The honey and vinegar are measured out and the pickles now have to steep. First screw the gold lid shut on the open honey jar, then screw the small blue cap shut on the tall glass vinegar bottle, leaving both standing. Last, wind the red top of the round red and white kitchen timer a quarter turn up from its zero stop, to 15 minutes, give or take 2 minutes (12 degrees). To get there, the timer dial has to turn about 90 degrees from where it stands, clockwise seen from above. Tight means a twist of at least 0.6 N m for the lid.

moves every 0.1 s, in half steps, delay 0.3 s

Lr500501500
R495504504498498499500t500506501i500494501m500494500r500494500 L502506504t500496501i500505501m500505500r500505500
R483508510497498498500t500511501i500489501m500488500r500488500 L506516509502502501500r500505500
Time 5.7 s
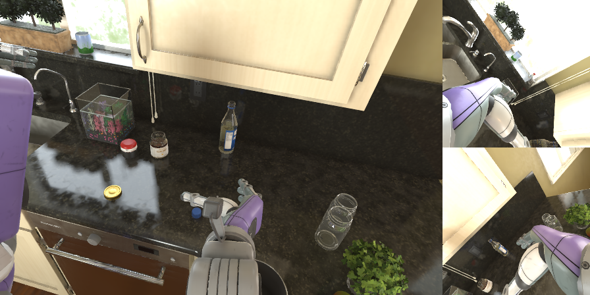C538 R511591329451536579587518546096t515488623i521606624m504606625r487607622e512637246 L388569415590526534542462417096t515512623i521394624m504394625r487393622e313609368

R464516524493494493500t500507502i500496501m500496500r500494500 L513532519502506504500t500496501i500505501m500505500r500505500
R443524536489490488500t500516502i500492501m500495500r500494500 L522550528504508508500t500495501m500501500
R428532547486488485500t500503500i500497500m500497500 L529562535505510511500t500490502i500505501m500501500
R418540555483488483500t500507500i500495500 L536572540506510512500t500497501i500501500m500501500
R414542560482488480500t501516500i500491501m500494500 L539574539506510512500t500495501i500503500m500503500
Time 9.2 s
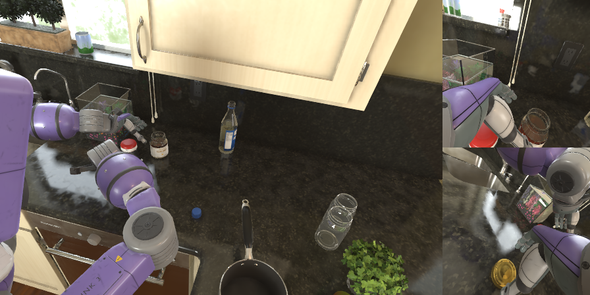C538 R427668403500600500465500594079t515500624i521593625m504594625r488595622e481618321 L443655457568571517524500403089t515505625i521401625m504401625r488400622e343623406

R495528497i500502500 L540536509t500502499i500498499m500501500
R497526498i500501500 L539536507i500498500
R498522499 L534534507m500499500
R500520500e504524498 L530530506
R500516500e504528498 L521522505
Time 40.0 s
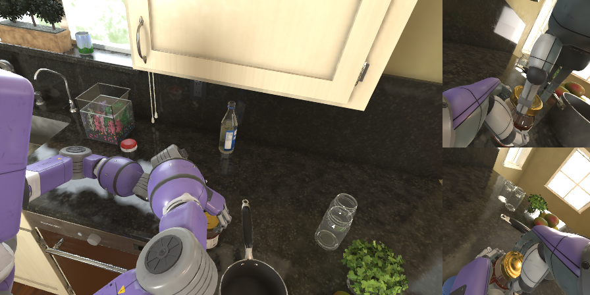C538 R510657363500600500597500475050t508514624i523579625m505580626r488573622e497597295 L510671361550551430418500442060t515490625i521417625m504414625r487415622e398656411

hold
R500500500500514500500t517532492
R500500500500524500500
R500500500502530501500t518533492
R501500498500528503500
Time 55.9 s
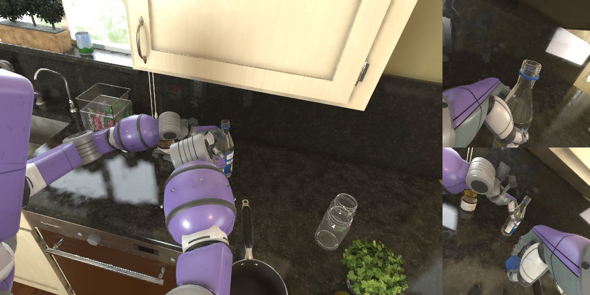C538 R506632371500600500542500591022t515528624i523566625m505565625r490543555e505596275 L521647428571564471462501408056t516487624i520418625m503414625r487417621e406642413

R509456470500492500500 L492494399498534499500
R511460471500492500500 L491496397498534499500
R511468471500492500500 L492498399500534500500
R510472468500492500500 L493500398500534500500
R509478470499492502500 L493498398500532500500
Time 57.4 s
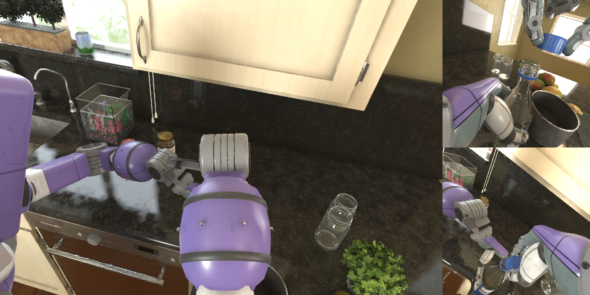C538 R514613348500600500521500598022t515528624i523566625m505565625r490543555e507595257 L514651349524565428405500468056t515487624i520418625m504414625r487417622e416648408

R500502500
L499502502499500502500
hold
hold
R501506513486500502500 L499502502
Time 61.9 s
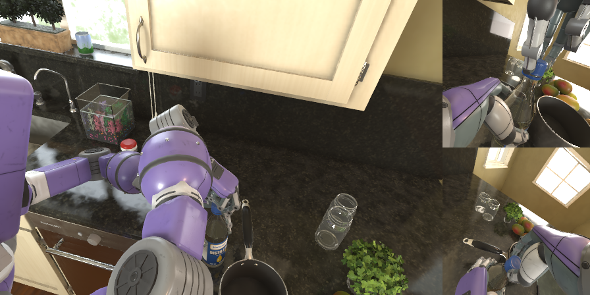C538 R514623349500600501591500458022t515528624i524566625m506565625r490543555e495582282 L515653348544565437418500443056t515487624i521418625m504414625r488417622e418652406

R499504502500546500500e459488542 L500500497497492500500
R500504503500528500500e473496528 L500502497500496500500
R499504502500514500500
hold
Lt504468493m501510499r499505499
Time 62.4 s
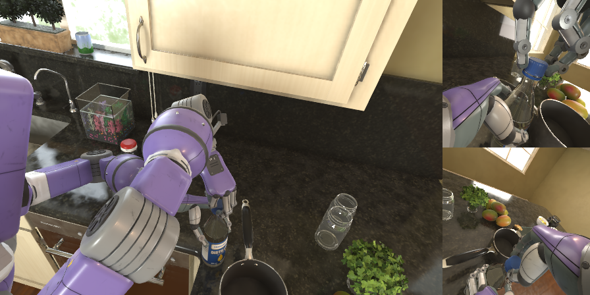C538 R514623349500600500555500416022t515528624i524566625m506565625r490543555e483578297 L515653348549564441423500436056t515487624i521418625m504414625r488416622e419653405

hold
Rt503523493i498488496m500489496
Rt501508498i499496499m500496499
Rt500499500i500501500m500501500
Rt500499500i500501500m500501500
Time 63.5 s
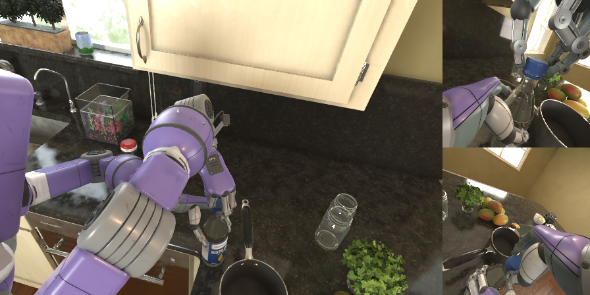C538 R514624349500600500551500414029t515525624i524569625m506569625r490543555e481578299 L515653348550565442424501435056t515487624i521418625m505414625r487416621e419653405

Rt500498500r500499505
Rr500499504
Ri500499500r500499504
Rr500499502
hold
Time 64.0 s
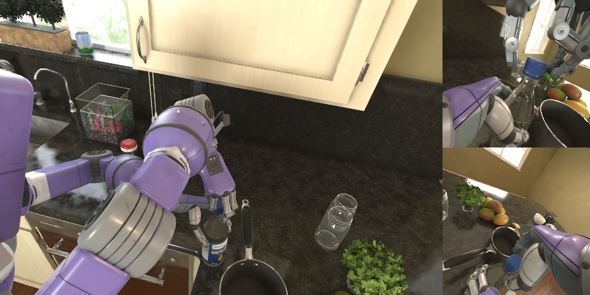C538 R514624349500600500552500414050t515514624i524580625m506579625r490542562e481578299 L515653348550565442424501435056t516487624i521418625m505414625r487417621e419653405

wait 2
R500498500500494500500
R500498500500484500500
R501498498500468500500e517494473
R501500498500452500500
R501500498500438500500
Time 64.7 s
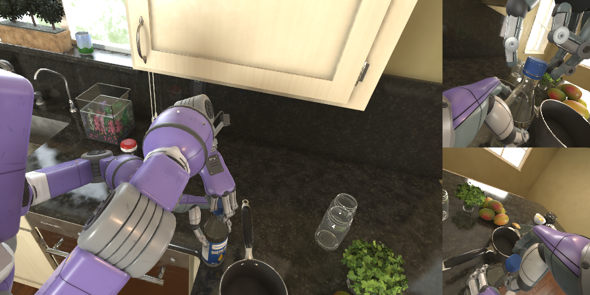C538 R514624349500600500553500415049t515514624i524579625m506579625r490540566e481577298 L515653348550565442424501435056t516487624i521418625m505414625r487417621e419653405

R498498499500426500500e528488435
R498498499502422501500
R500500500502420501500e541510426
R498500499500420500500e551530431
R498500499500420500500e557548435 Lr501505500
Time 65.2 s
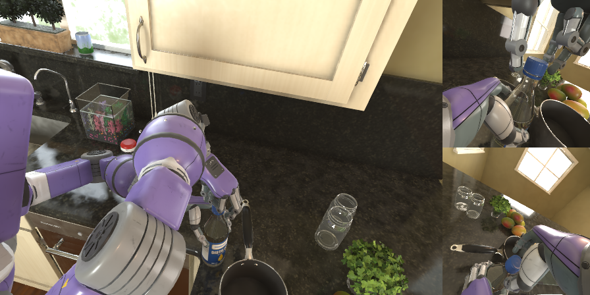C538 R514623349500600500583500444049t515514624i524579625m506579625r490540566e487575286 L515653348550565442424501435056t516487624i521418625m505414625r487417621e419653405

R500500500502420501500e558562438
R501502498500422503500
R501502498499420502500
R500500500500420500500
R500500500502420501500
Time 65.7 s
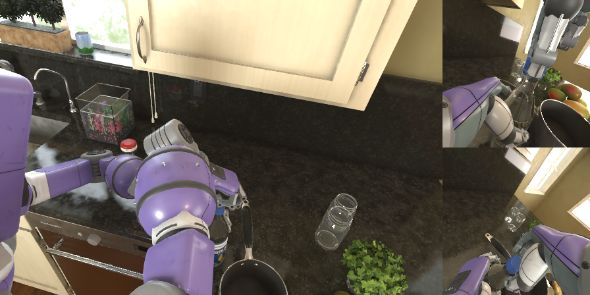C538 R514623349500600500597500524049t515514624i524579625m506579625r490540566e500584268 L515653348550565442424501435056t516487624i521418625m505414625r488416621e419653405

R500500500502420501500
R500500500502428501500
R500500500499440502500
R500500500500456500500
R500500500500472500500
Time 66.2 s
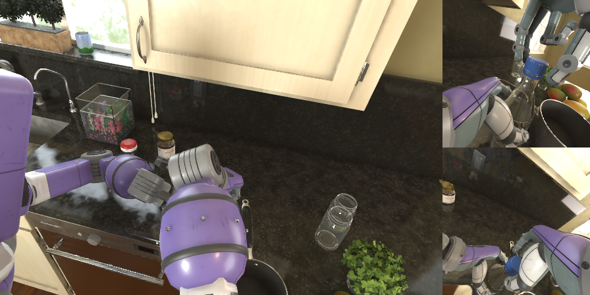C538 R514623349500600500554500584049t515514624i524579625m506579625r490540566e507596256 L515653348550565442424501435056t516487624i521418625m505414625r488416621e419653405

R498500499500486500500
R498500499
hold
hold
R501500498t500505500i500495500m501495500
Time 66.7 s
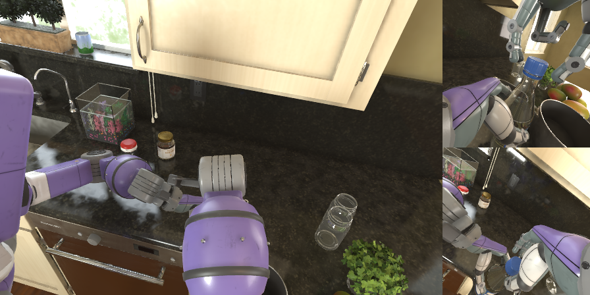C538 R514623349500600500521500598049t515514624i524579625m506579625r490540566e509601255 L515653348550565442424501435056t516487624i521418625m505414625r488416621e419653405

R503498500
R504496498t500505500i500495500m500495500
R501496498t500504500i500495500m500495500
Rt500504500i500495500m500495500
Rt500504500i500495500m500495500
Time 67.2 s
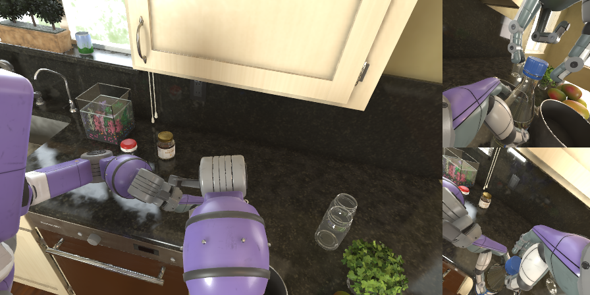C538 R514623349500600500520500598045t515516624i524576625m506577625r490540566e509601255 L515653348550565442424501435056t516487624i521418625m505414625r488417621e419653405

R500500500t500504500i500495500m500495500
Rt500504500i500495500m500495500 Lt504468493m500510498
Rt500504500i500495500m500495500
Rt500499500i499500500m500498500
Rt501511497i499495498m500495498r500500499
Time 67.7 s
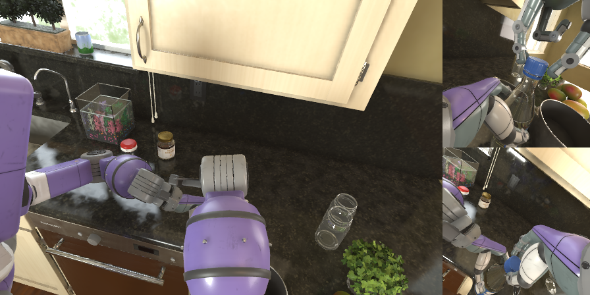C538 R514623348500600500521500598030t515523624i524568625m506568625r490540566e509601255 L515653348550565442424501435056t516487624i521418625m505414625r488417621e419653405

R500502497500502500500t502523493i499490497m499491496r500500497
R501502498500514500500t503532489i498485495m499486494 L500500497499498502500
R500500500500530500500t503529489r500500497 L500500497499494502500
R498500499500550500500t503529490i498484495m500485494r500500497 L500500497497492500500
R500500500500568500500e486464510 L500500497498490499500
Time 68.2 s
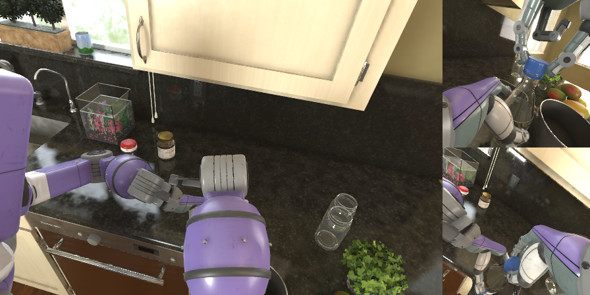C538 R514623348500600500521500598024t515526624i524565625m506565625r490540565e509601255 L515653348550565442424501435056t516487624i521418625m505414625r488417621e419653405

R500500500500576500500r500500497 L498500499500486500500
R500500500500578500500 L498500499499486502500
R500500500500578500500t506530489i497486495r500501497e478456543 L498498499499486502500
R499500502500578500500 L500498500500486500500
R499500502498578499500 L500498500498486499500
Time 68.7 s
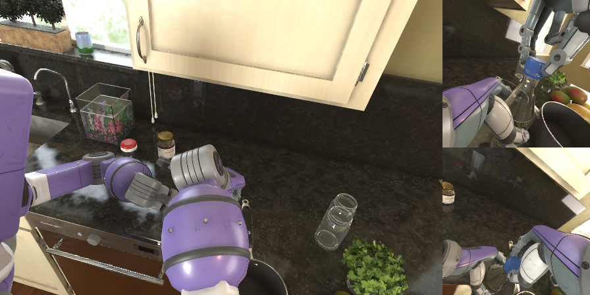C538 R514623348500600500560500580022t513527624i525564625m507565625r490540561e507594257 L515653347554564445428501430056t516487624i521418625m505414625r488417621e421653403

R499500502498578499500r500501498 L498498499498488499500
R500500500500578500500 L498500499500488500500
R500500500500572500500 L500500497500488500500
R500500500500560500500 L500500497499490502500
R499500502500548500500 L498500499499492502500
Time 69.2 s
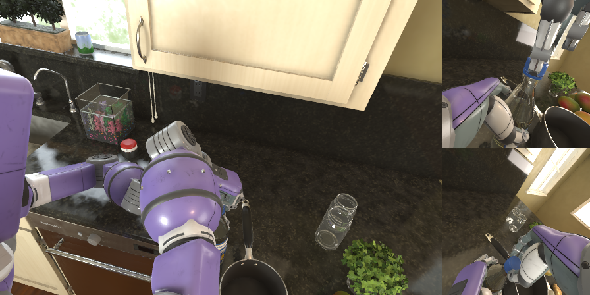C538 R514623348500600500599500512022t514527624i525564625m507565625r490542557e500584271 L515653348561564453439500421056t516487624i521418625m505414625r488417621e424654401

R497500500500540500500t510530489m498484493r500501500 L500500500500492500500
R498500499498538499500e483496532 L500500500500492500500
R500500500498538499500 L500500500500492500500
R499500502500536500500t513530489e477488530 L500500500500492500500
R500500500500530500500e475484522
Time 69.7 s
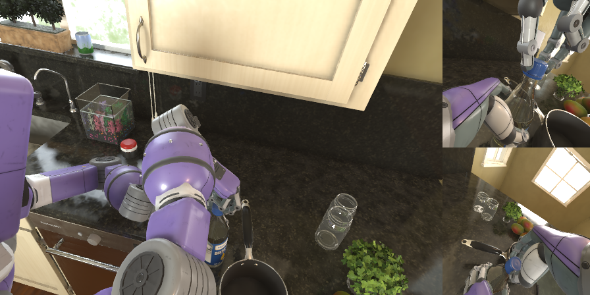C538 R514623348500600500592500461022t510527624i525563625m507566625r490542556e495583283 L515653347564565458445500416056t516487624i521418625m505414625r488417621e427654399

R498500499500524500500t515530489 L500500500498494499500
Re490494510
Rt517531488m499483492
hold
hold
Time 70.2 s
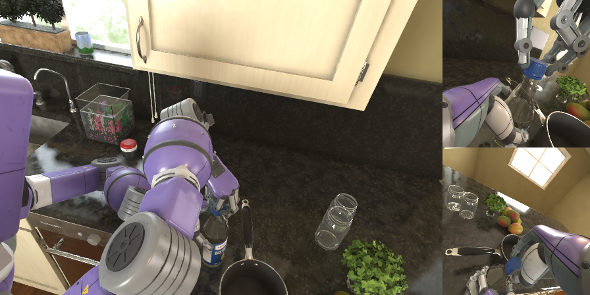C538 R514623348500600500577500436022t509527624i525563625m506566626r490543556e490581290 L515653347566564461449500414056t515487624i521419625m505414625r488416621e428654398

Rt509516496i498493498m500491497
Rt499500500i500499500m501500500 Lt506467493i498519497m500510499
Rt500499500i500501500m501501500
R500500500t501498500i500502500m500502500
Rt502498500i499502500m500502500
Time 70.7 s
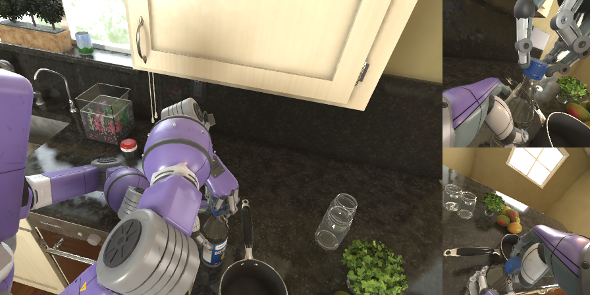C538 R514623348500600500576500435022t509527623i525563625m505565625r490543556e490580290 L515653348566564461449500414056t515487624i521419625m505414625r488416621e428654398

Rt501497500i499502500m500502500
Rt503492500i500509500m500507500r500498504
Rt504489501i500517500m500512500r500499505 L501500498499500502500
Rt505485501i499518500m500516500r500499505
Ri499513500r500499506
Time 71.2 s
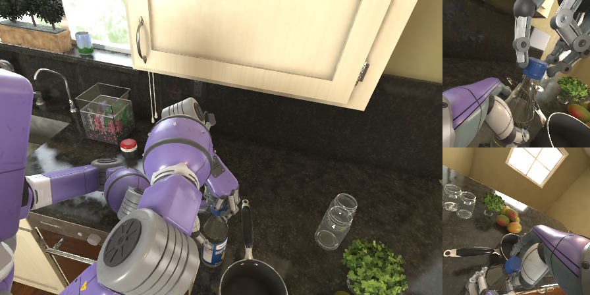C538 R514623348500600500576500435028t508524624i525566625m506569626r490543556e490580291 L515653348567564462450501413056t516487624i520418625m504415625r488417621e429654398

Rt502493500i499506500
Rt501497500r500499504
Rt501499500
hold
hold
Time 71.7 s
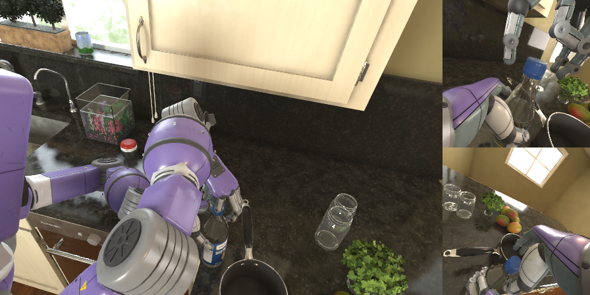C538 R514623348500600500576500434063t514508625i524587625m506586626r490541564e490580291 L515653348566565462450501413056t517487624i520418625m504415625r488417621e429654398

hold
Lt503467492i500519497r500505500
hold
R500492500
R500480500e489488502
R501468498e482482502 L500496500
R504460498e480480501 L499490504
R513462499505498496500e486482493 L500482517498498499500
R526470498510494492500 L500474539498496499500
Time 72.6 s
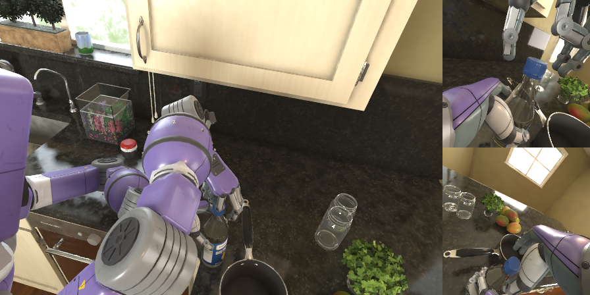C538 R514621348500600500576500434065t515507625i524587625m506586626r490540566e489579291 L515653348566565462450501413056t517487624i521418625m504415625r487417621e429654398

R541486494515488489500 L500476563500494500500
R553500493521482483500 L501478586500492500500
R562512492525482481500 L500484598500490500500t502467493
R565516491527482482500 L500488605501488498500
R563520493529480483500e547532428 L500490605501488498500
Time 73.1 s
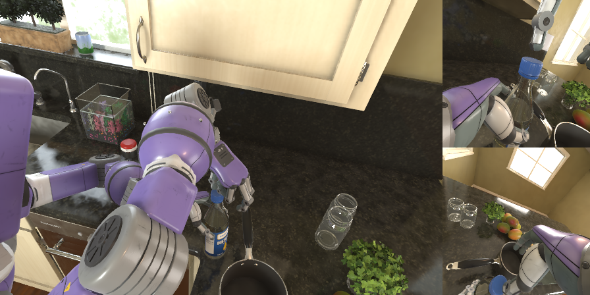C538 R520613348505600507579500438065t515507625i524587625m506586626r490540566e487575287 L515649356567565463452500412056t516487624i520418625m504415625r487417622e426652401

R561520493529480483500e555552428 L501490603500488500500
R563520490530480485500e555564428 L505490606500486500500
R560518491532480486500e546566430 L507490602500484500500
R558518490532480486500e535560429 L506492604500484500500
R557518488532480488500 L506494604501484498500
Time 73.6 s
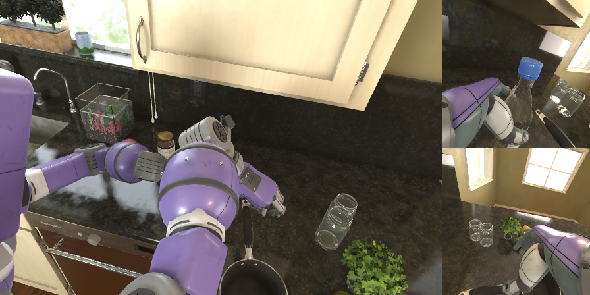C538 R538617347517593533589500454065t515507625i524587625m506586626r490540566e499582268 L516647384570565470462500408056t515488624i520419625m504415625r487417622e413649409

R551514489531482490500 L505496601501484498500
R547512489530484492500 L507496602500482500500
R540510489525484493500 L507498605500482500500
R530508489521488495500 L509498603501482498500
R520504492514492498500 L510500602503480500500
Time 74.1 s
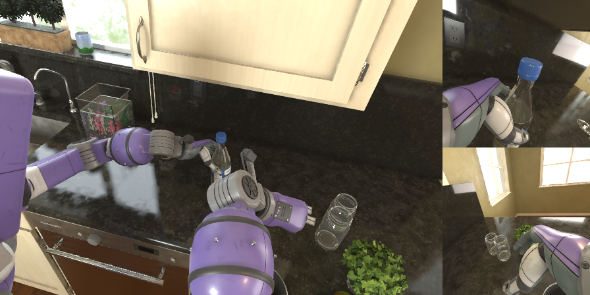C538 R554621346518577561596500471065t515507625i524587625m506586626r490540566e507597250 L518646412574564481475500403056t515488624i520419625m504415625r487417622e409646412

R511502495508496499500 L509500599502480501500
R505500496 L508502601500480500500
L509502599501480498500
L510504597501482498500
L510508587501484498500
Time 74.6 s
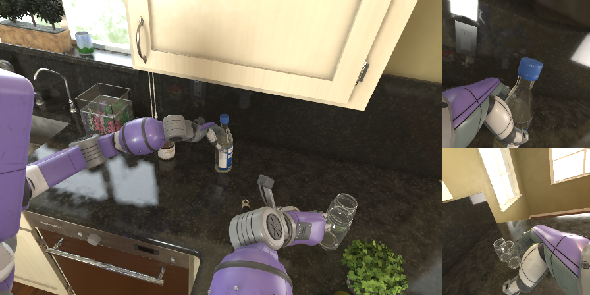C538 R561622345514565574598500481065t515507625i524587625m506586626r490540566e509605242 L521647438576565492490500401056t515488624i520419625m504415625r487417622e412643411

L509510572503484500500
L506512548502488501500
L503510527
L500506510
L500504500
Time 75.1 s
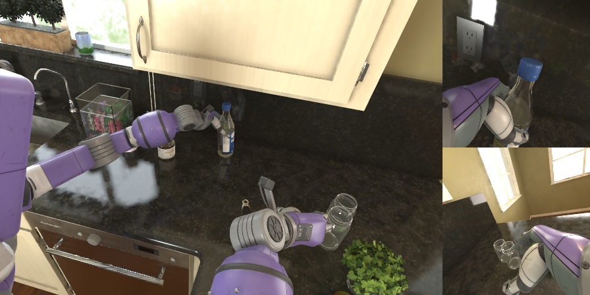C538 R561623344515565575598500481065t515507625i524587625m506586626r490540566e509605241 L524651467576564505507500400056t515488624i520419625m504415625r487417622e422638407

hold
L500504500500498500500
hold
hold
L500506500t500483497i500510499m500505499r500502500
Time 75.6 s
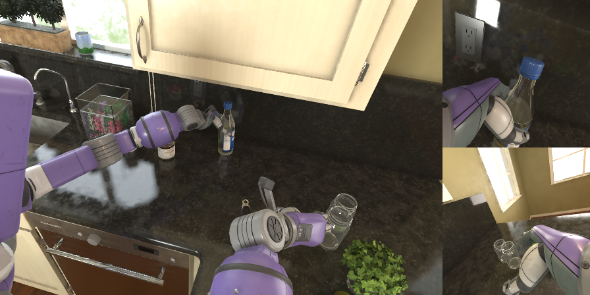C538 R561623344515565575598500481065t515507625i524587625m506586626r490540566e509605242 L524652471576564508510500400056t516488625i521419625m504415625r487418622e425637406

Lt499500500i499500500m499500500r499500500
Lt500501500i500499500m500499500r500499500
Lt500501500i500498500m500498500r500498500
Lt500501500i500498500m500497500r500497500
Lt499502500i500498500m500497500r500497500
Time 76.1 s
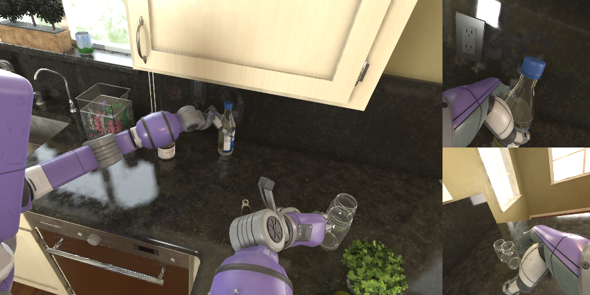C538 R561623344515565575598500481065t515507625i524587625m506586626r490540566e509605242 L524653471576564508510500401057t517489624i521418625m504415625r487417622e426637405

Lt498509500i500492500m500492500r500492500
Lt497514499i500487500m500488500r500488500
Lt498516499i500487501m500484500r500484500
Lt499514498i500487499r500485500
Lt500508499i500492499
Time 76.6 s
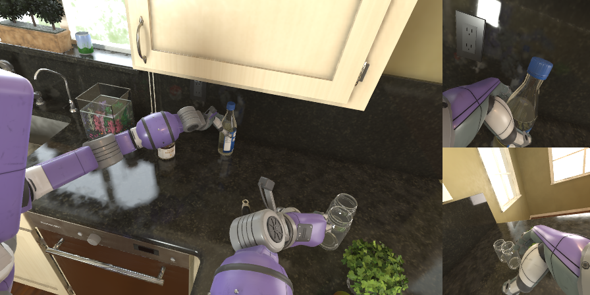C538 R561623344515565575598500481065t515507625i524587625m506586626r490540566e509605241 L524653471576564508511500401067t517494625i521413625m504410625r487413622e426637405

hold
Li500498499
hold
hold
hold
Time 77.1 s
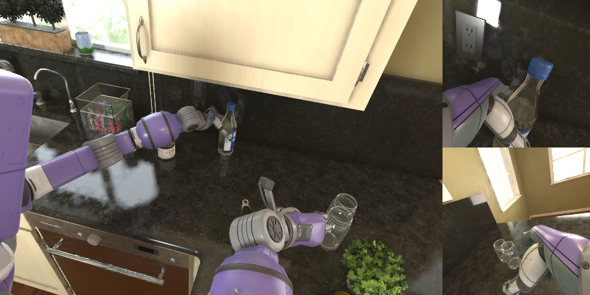C538 R561623344515565575598500481065t515507625i524587625m506586626r490540566e509605241 L524653471576564508511500401096t515513623i521395625m504394625r487393622e426637405

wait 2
L496498499
L487494498
L472488498
L459480496
L447474495
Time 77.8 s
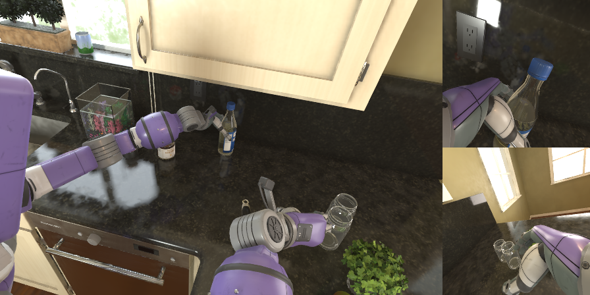C538 R561623344515565575598500481065t515507625i524587625m506586626r490540566e509605242 L524653471576564508511500401096t515513623i521394624m504394625r487393622e425637406

L446476494
L453478494
L469486496
L484492499
L493496500
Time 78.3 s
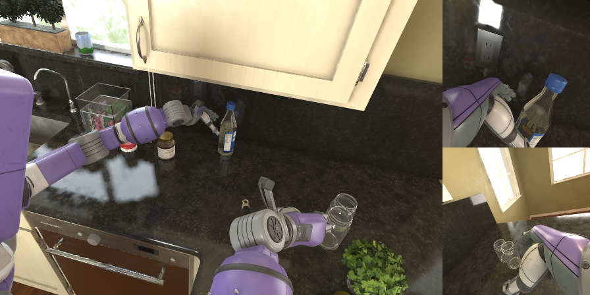C538 R561622344515565575598500481065t515507625i524587625m506586626r490540566e509605241 L511647469576564509511500401096t515513623i521394624m504394625r487393622e412639412

hold
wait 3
Lr500501500
Li501500500m501500500r500519501
Li502500500r501549489
Lm502500500r502563460
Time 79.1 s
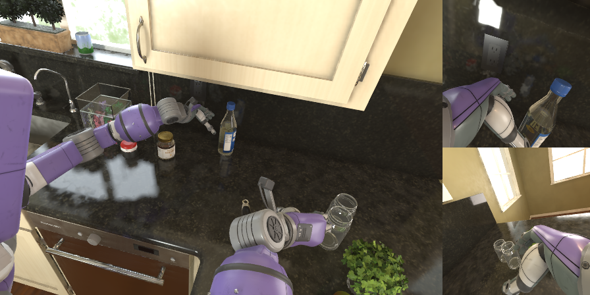C538 R561623344515565575598500481065t515507625i524587625m506586626r490540566e509605242 L508646469576564508511500401096t515513623i521394624m504394625r487393622e407639414

Lr503543449
Li501500500r502517460
Lr501501481
Lr500500492
Lt500497501i500506501m500502500
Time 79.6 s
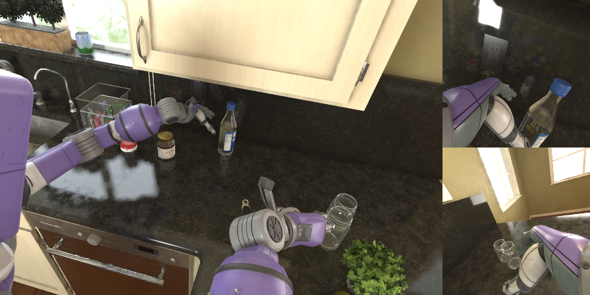C538 R561623344515565575598500481065t515507625i524587625m506586626r490540566e509605242 L508646469576564508511500401096t515513623i523394624m506394625r490460578e407639414

L488500499t500492502i500509502m500508500
L475500497500502503500t500489501i500508501m500510500
L450498495501502506500t500493502i500506501m500504500
L429498490503502509500t499500500i500501500m500501500
L411496484505498518500t500499500m500501500
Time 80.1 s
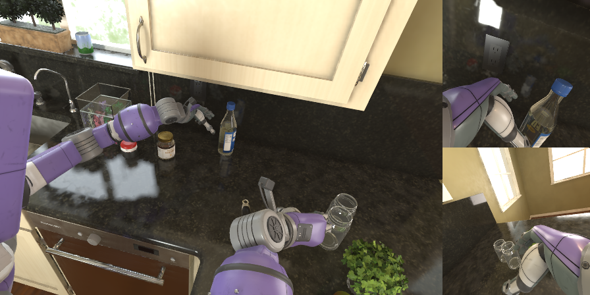C538 R561623344515565575598500481065t515507625i524587625m506586626r490540566e509605242 L506646469576565508511500401092t515508624i524401625m506399625r490460566e406640414

L400496479505492528500t500486501i500505501m500508500r500500499
L396496471503484538500t500501500i500501500m500501500r500500501
L396498467501476547500t500502500i500499500m500501500
L401502468497470554500t500493500i500504500m500505500r500500499
L406506471490466556500t500504499i500499500m500499500r500500499
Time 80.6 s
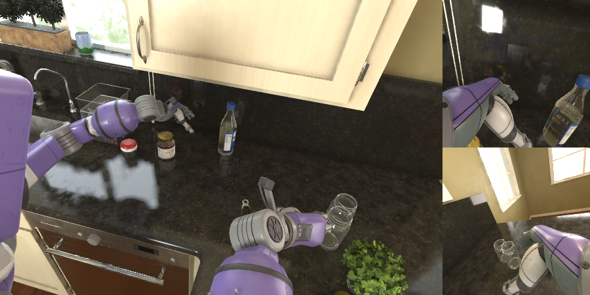C538 R561623344515565575598500481065t515507625i524587625m506586626r490540566e509605241 L487645466567574512512505401081t515500625i524405626m506404625r490460566e389638417

L422506475486468549500t500504499m500499500e520468502
L438506481484474540500t500506498i500497499m500496500r500500501e513458502
L444508486483478535500e502442501
L446510487480478532500e496424499
Re498496499 L444510490478480528500e492420494
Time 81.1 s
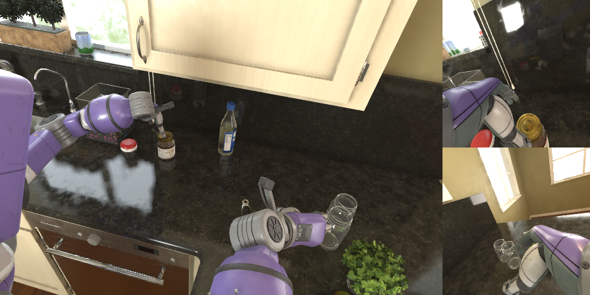C538 R561623344515565575598500481065t515507625i524587625m506586626r490540566e509605242 L458647457520596519536511408082t515502625i524405626m506406625r490460565e387631418

L441510491477480526500e491428492
R500502500500498500500 L434514493475480526500e488440489
L440512495474482523500e492452490
L455510495480488515500e495472494
L473506496487494508500e495486497
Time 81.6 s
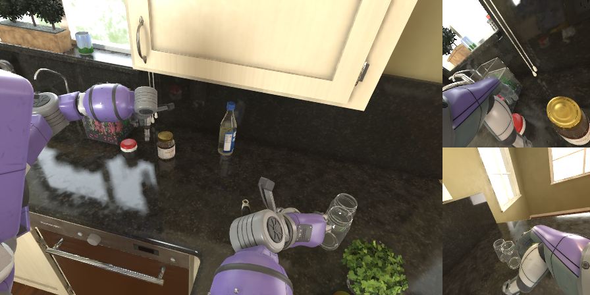C538 R561623344515565575598500481065t515507625i524587625m506586626r490540566e508604241 L443650454494600504550506413082t515502624i524405625m506405625r490460566e385614417

Le501492498
L497500500
hold
hold
L496508502t500498500i500501500
